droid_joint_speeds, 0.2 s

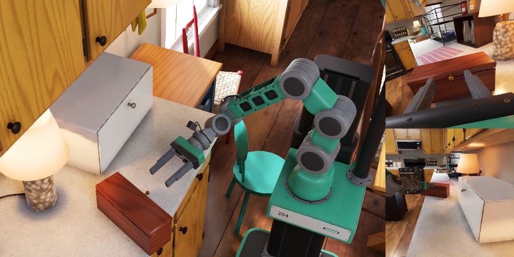R joints 97 -8 51 101 -68 -4 -51, 322 -437 1047, 89 -38 -26, -40 -92 1, 62. Torso joints 519. Camera 1434 54 2331, -71 -25 -66, -38 93 5

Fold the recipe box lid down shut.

[0.21, -0.29, -0.17, 0.16, -0.14, 0.26, 0.22, 0.12, -0.001]
